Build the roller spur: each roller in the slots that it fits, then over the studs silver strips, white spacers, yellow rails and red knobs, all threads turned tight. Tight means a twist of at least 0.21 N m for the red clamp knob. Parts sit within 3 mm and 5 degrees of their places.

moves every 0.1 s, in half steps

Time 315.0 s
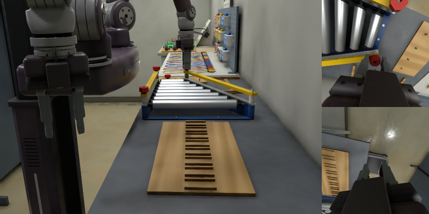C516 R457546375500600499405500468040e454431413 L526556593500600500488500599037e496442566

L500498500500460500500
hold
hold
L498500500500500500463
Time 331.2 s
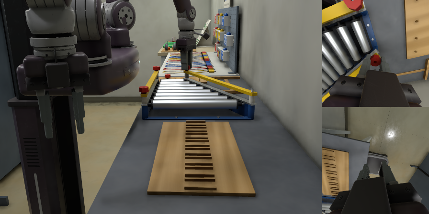C516 R457546375500600499405500468040e454431413 L526556593500600500553499585029e496443566

L500500502500616500500
L500500502500616500500
L500500502500616500500
L500500502500616500500
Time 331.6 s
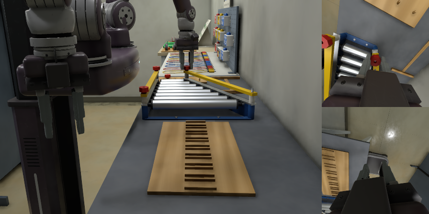C516 R457546375500600499405500468040e454431413 L526556593500600501600500503029e496443566

L500500502500614500500
L500500502500612500500
L500500502500604500500
L501500502500592500500
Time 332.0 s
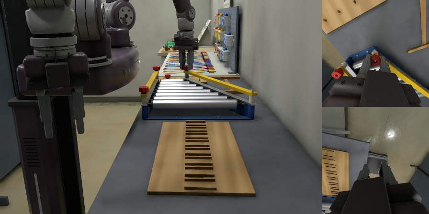C516 R457546375500600499405500468040e454431413 L526557593501600500572500431029e496443566

L501500502500576500500
L501500502500562500500
L501500502500554500500
L501500502500552500500
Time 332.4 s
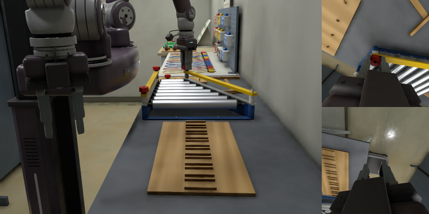C516 R457546375500600499405500468040e454431413 L526557593501600500533500406029e496443566

L502500500500552500500
L502500500502552500500
L502500500502552500500
L502500500500552500500
